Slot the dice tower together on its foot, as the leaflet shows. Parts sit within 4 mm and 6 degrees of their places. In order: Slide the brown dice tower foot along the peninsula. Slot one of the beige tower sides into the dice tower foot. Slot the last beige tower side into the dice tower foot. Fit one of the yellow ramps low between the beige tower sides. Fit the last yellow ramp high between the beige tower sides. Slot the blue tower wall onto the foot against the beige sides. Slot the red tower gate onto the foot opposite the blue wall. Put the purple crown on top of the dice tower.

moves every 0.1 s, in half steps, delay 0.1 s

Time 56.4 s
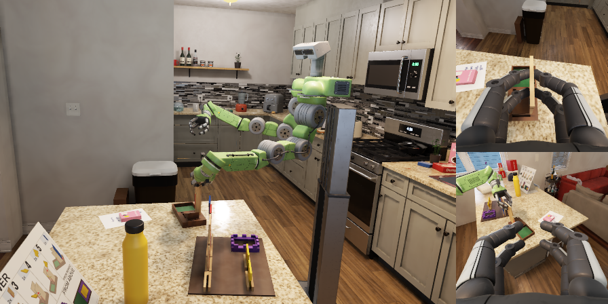C514 R461584722474538411404500528027t518478647i518521646m482521647r482479647e550581763 L473626622473558577594500533000t519506645i518492646m482492646r482507645e554587619

L504516502
L504522502
L504522502
L502514502
hold
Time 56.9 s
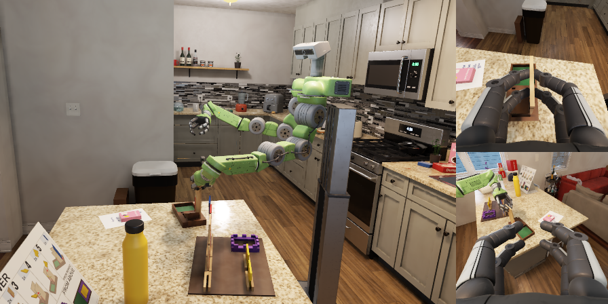C514 R461584722474538411404500528027t518478647i518521646m482521647r482479647e550581763 L473629622472557577594501533000t519506645i518492646m482492645r482507645e554589619

hold
hold
L502504502500500500500
L502500502t500477486i500537473m500536474r500467479
Lt500492496i500515493m500514493r500488494
L504500502t500501500i500500501m500500501r500500501
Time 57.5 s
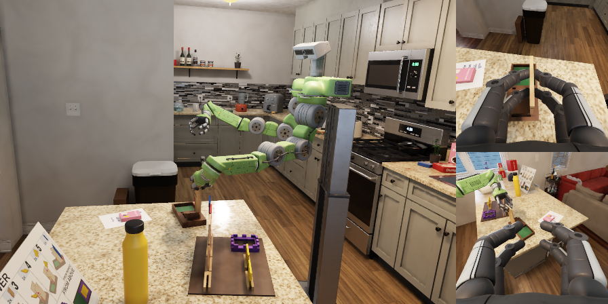C514 R461584722474538411404500528027t518478647i518521646m482521647r482479647e550581763 L473629622472557577594501534000t519507645i518491646m482492646r482507645e554588619

Lt500501500i500499500m500499500r500501500
Lt500501500i500499500m500499500r500501500
Lt500502499i500498499m500498499r500501499
Lt500506500i500495500m500495500r500505500
Lt500509501i500492500m500492500r500509501
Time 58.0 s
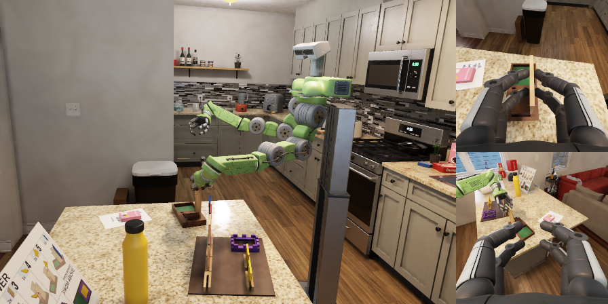C514 R461584722474538411404500528027t518478647i518521646m482521647r482479647e550581763 L474629622472557577594501534006t519510645i518488646m482489646r482510646e554589619

Lr500508501
Li500496500
L504494500
L506476496
L506454490e498484494
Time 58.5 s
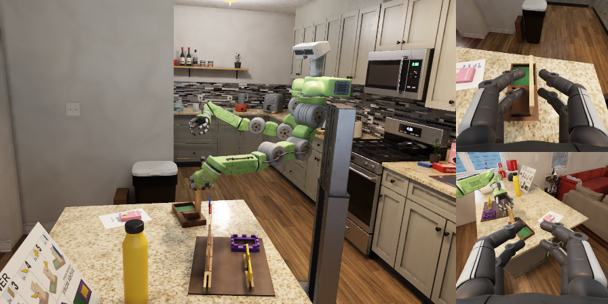C514 R461584722474538411404500528027t518478647i518521646m482521647r482479647e550581763 L474629622472557577594500533021t519518646i518481647m482482646r482518646e554589619

L508438486500498500500
L510436480498494498500
L513450474498486492500
L515468466496474486500t500503500i500497500m500497500r500503500
L519478458494464482500
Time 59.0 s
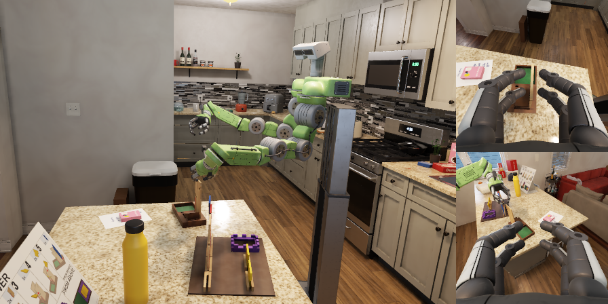C514 R461584722474538411404500528027t518478647i518521646m482521647r482479647e550582763 L476615615467560573590496544022t519519646i518481647m482481646r482519646e557582618

L519478452493458480500
L521480453493454478500
L519480452493452476500
L519480452493452476500
L517478452493452476500
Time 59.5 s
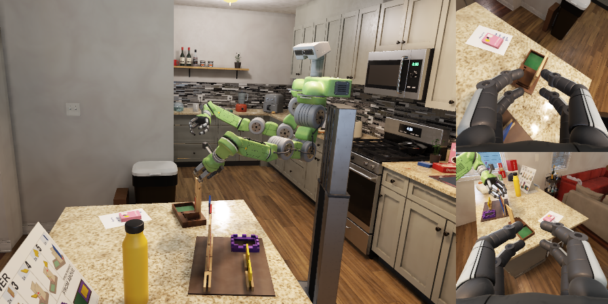C514 R461584722474538411404500528027t518478647i518521646m482521647r482479647e550582763 L480611601455572552563484576027t519521646i518479647m482479646r482521647e564581620

L517478452493454476500
L517480452493454478500
Re498496500 L517482450493452480500e504494504
L517484448491450480500e504494502
L517488446490450482500e500496502
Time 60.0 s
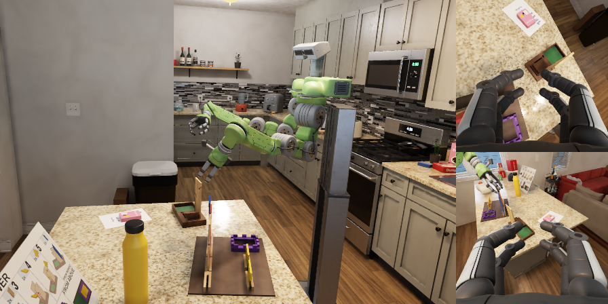C514 R461584722474538411404500528027t518478647i518521646m482521647r482479647e550581763 L483607589453583530525481595027t519521646i518479647m482479646r482521647e567578620

L515488446490450486500
L515494444492448492500
L513496444490448494500
L513502444490450498500
L511502444488450500500
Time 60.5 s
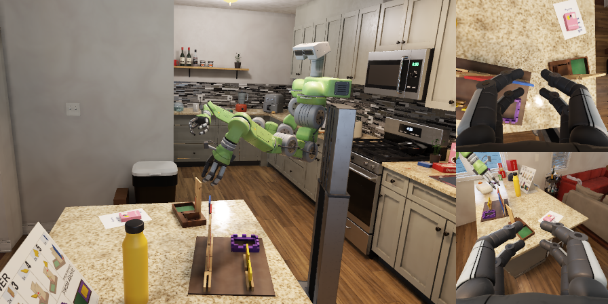C514 R461584722474538411404500528027t518478647i518521646m482521647r482479647e550581763 L487606573455589502478487597027t519521646i518479647m482478646r482521647e568578621

L511506444488450504500
L509510448486450506500
L509512450486452510500
L507514450486452512500
L507514450486452512500
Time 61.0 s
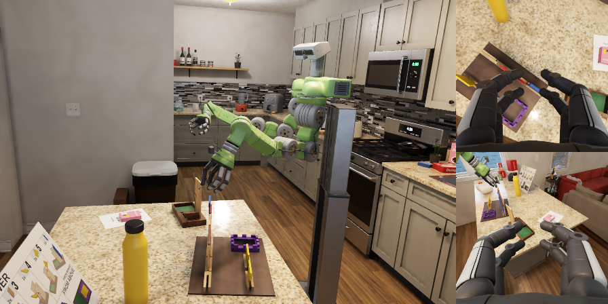C514 R461584722474538411404500528027t518478647i518521646m482521647r482479647e550581763 L489608557456586472439494579027t519521646i518479647m482478646r482521647e569583623

L507516452484454512500
L505516452484454512500
L505516452486454512500
L505514450486452512500
L505516448484452510500
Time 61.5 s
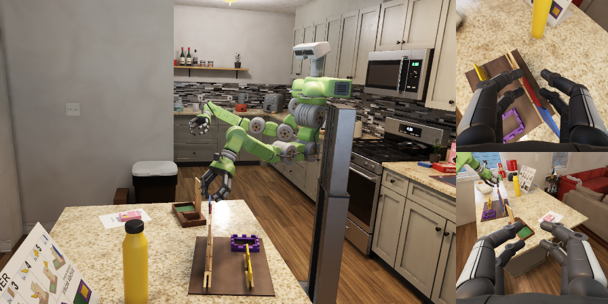C514 R461584722474538411404500528027t518478647i518521646m482521647r482479647e550581763 L490612543466576446412494547027t519521646i518479647m482478646r482521647e568588625

L503516448484454510500
L503516452486458510500
L503514460488466510500
L503510472492476506500
L504504488496488504500
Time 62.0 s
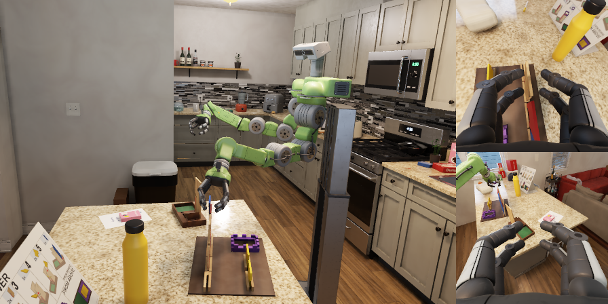C514 R461584722474538411404500528027t518478647i518521646m482521647r482479647e551581763 L491616529484567427401490512027t519521646i518479647m482478646r482521647e561590621

L504498498498496502500
hold
hold
hold
hold
hold
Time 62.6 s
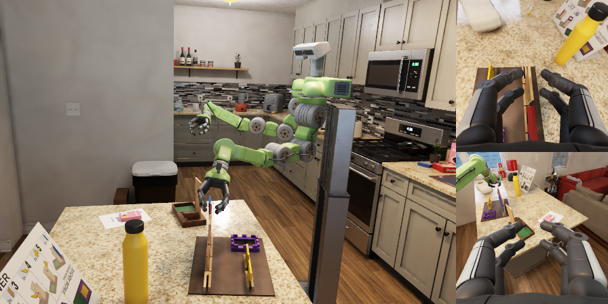C514 R461584722474538411404500528027t518478647i518521646m482521647r482479647e551581763 L491616528485566426401489510027t519521646i518479647m482478646r482521647e561590621

hold
L500518500t500496500i500504500m500504500r500496500
L498540496500500498500t500497499i500505499m500505499r500495499
L500552490t500499500i500502500m500501500r500498500
L500550488500500500500t500499500i500502500m500501500r500498500
L502540490t500495499i500506498m500506498r500494498
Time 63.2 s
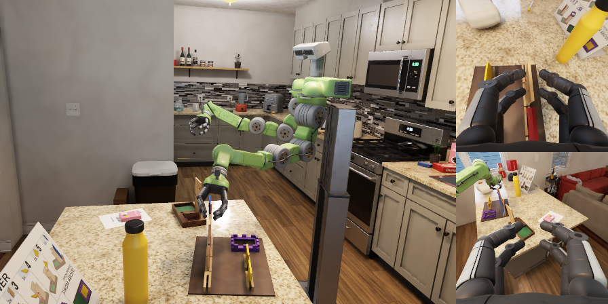C514 R461584722474538411404500528027t518478647i518521646m482521647r482479647e551581763 L491623527486566426401490510021t519518646i518482646m482482646r482518646e560592621

L504528494t499500500i500501500m500500501r500499500
L504512500t500497499i500506498m500506498r500494498
Lt500501501i500498501m500498501r500502501
Lt500497499i500503499m500503499r500497499
Lt500500501i500499501m500499501r500501501
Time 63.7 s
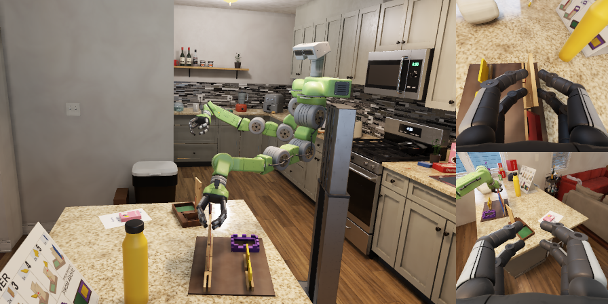C514 R461584722474538411404500528027t518478647i518521646m482521647r482479647e551581763 L491630525486566427401490510014t518516646i518486645m482485645r482514645e560594620

Lt500496501i500502501m500502501r500498501
Li500502501m500502501r500498501
Lt500496501i500503501m500503501r500497501
Lt500494500i500504500m500504500r500496500
Lt500494499i500505500m500505500r500495500
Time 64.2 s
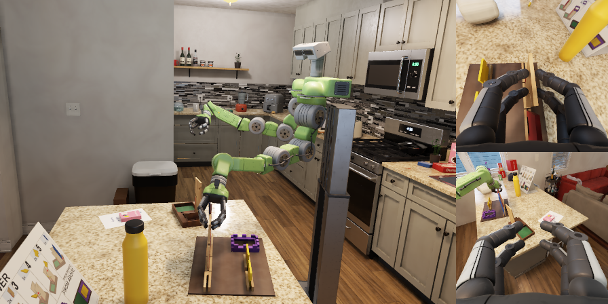C514 R461584722474538411404500528027t518478647i518521646m482521647r482479647e550581763 L491630525486566427401490510008t518512647i518488647m482487647r482512647e560594620

Lt500494499i500505500m500505500r500495500
L502498502t500499500i500501500m500505500r500495500
Lt500497499i500503499m500503499r500498499
Lt500493497i500509496m500508496r500493496
Lt500489495i500515493m500514493r500487493
Lt500488494i500516492m500515492r500485492
Lr500486494
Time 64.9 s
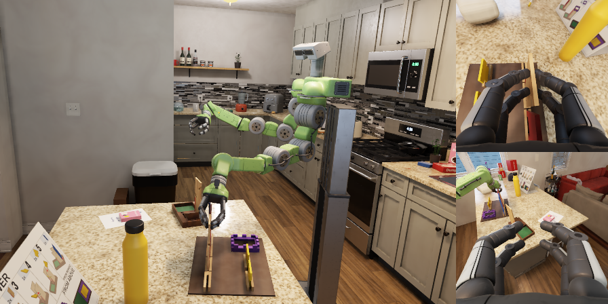C514 R461584722474538411404500528027t518478647i518521646m482521647r482479647e550581763 L491630525486566427401490510002t518508647i518491647m482491646r482508646e560594620

Li500515493m500514493
L504496502r500487494
L504486502m500514494
L502476502
L502470502
L502470502
L504468502
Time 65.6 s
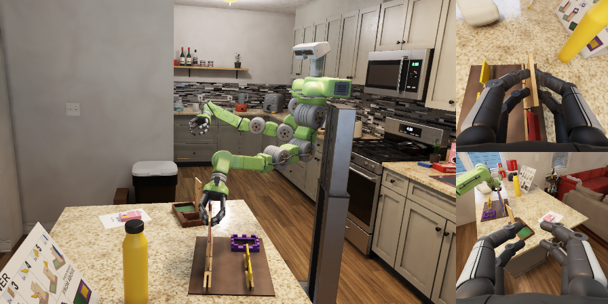C514 R461584722474538411404500528027t518478647i518521646m482521647r482479647e550581763 L491626525486566427401490510001t518508647i518491646m482491646r482508646e560592620

L502468502
L502470502
L502474504
L504482502
hold
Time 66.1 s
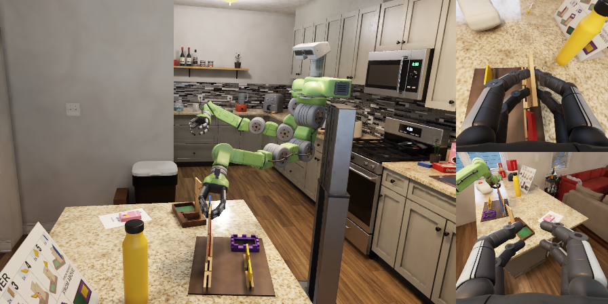C514 R461584722474538411404500528027t518478647i518521646m482521647r482479647e550581763 L491620525486566427401490510001t518507647i518491646m482491646r482508646e560590619

L502496502
hold
hold
hold
L504496502t500481490i500526486m500526486r500475486
Lt500471480i500540471m500539471r500462472
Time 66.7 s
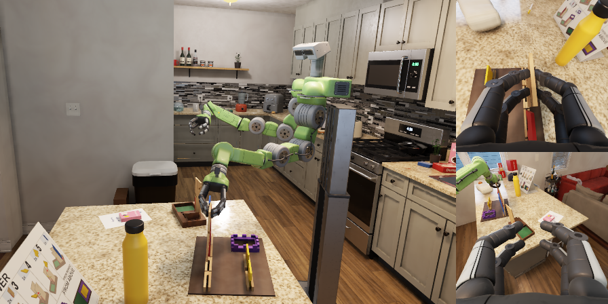C514 R461584722474538411404500528027t518478647i518521646m482521647r482479647e550581763 L491619525486566427401490510001t518507647i518491646m482491646r482508646e559590619

Lt500467476i500545464m500544465r500457465
L504496502m500544465
Li500545464
Lm500543465
hold
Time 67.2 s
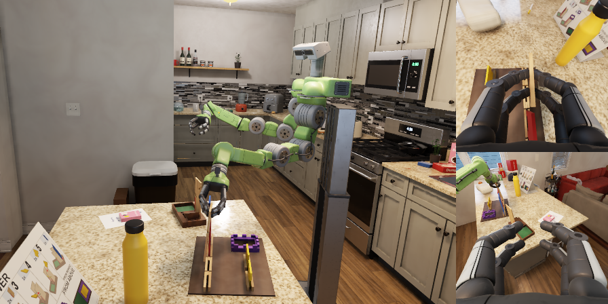C514 R461584722474538411404500528027t518478647i518521646m482521647r482479647e551581763 L491619525486566427401490510000t518506646i518491646m482492646r482506645e560590619

hold
L498494502500508500500
L494490502500518500500
L492488500498528500500
L490486500496536500500
L486484500496540500500
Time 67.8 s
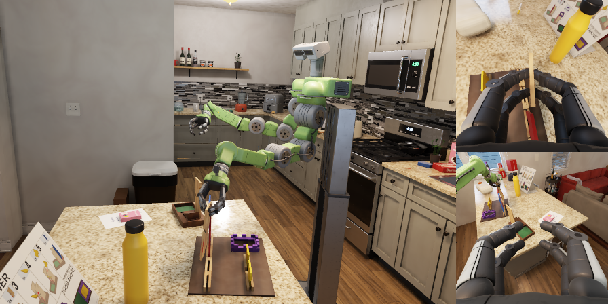C514 R461584722474538411404500528027t518478647i518521646m482521647r482479647e551581763 L488617525473566430405491528000t518506645i518491646m482492646r482506645e563591619

L486484500498540500500
L486484500498540500500
L486486500498540500500
L486486500496540500500
L486486500496540500500
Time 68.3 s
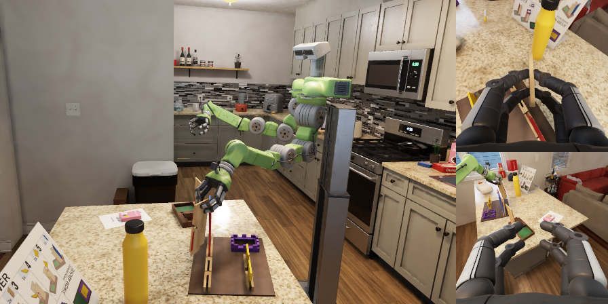C514 R461584722474538411404500528027t518478647i518521646m482521647r482479647e550581763 L483614525452565441418492557000t518506645i518491646m482492646r482506645e566591617

L486484500496540500500
L486484502498540500500
L488486506498542500500
L488486512498542500500
L486490518498540498500
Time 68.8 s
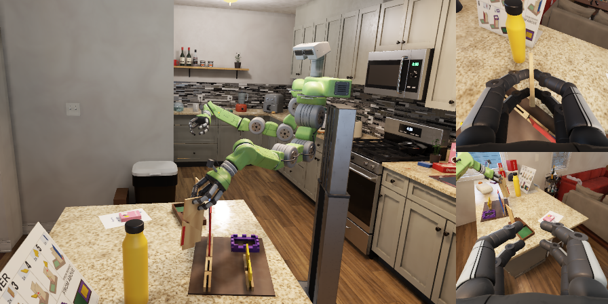C514 R461584722474538411404500528027t518478647i518521646m482521647r482479647e550581763 L479611525434564460444494583000t518506645i518491646m482492645r482506645e567588610

L485488522498540498500
L485492530498540500500
L487490534498540500500
L487494540498540500500
L487492546498540500500
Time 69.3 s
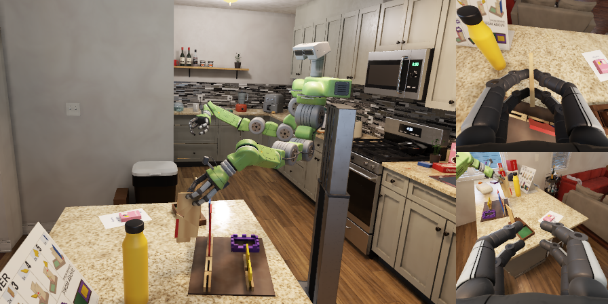C514 R461584722474538411404500528027t518478647i518521646m482521647r482479647e550581763 L474610532425564484477497597000t518506645i518491646m482492645r482506645e566584604

L487496552498540498500
L487496556498540498500
L486498562500540500500
L488500566500542500500
L488502572500542498500
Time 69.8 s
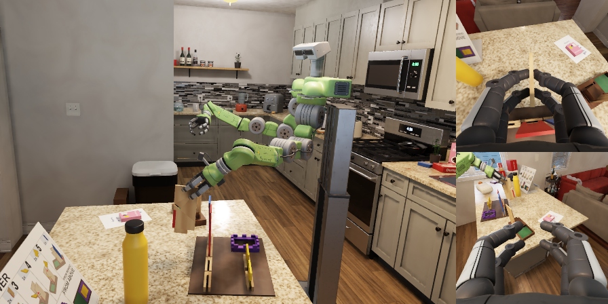C514 R461584722474538411404500528027t518478647i518521646m482521647r482479647e550581763 L469610549425565514517498599000t519506645i518491646m482492645r482506645e563580602

L488500576500540498500
L488502582500540498500t500469478i500546463
L488502582498540498500
L488502584500540498500
L488504584500542498500
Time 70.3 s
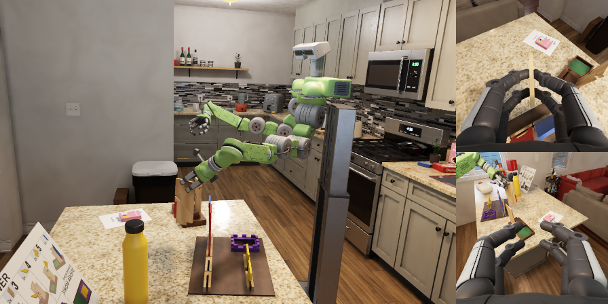C514 R461584722474538411404500528027t518478647i518521646m482521647r482479647e550581763 L466611568434566536547499588000t519506645i518491646m482493645r482506645e559577603

L488502584500542498500
L488502586500540498500
L488504586500540498500
L488504586500540500500
L488502588500540500500
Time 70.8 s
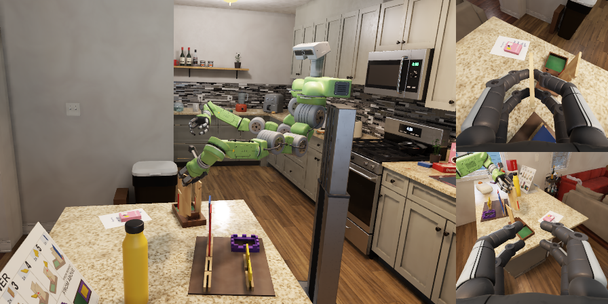C514 R461584722474538411404500528027t518478647i518521646m482521647r482479647e551581763 L462613592455567559578498562000t519506645i518491646m482493645r482506645e549572607

L488502590498540498500
L488504588498540498500
L488506584500536498500
L492514568500528498500
L497526548500518500500
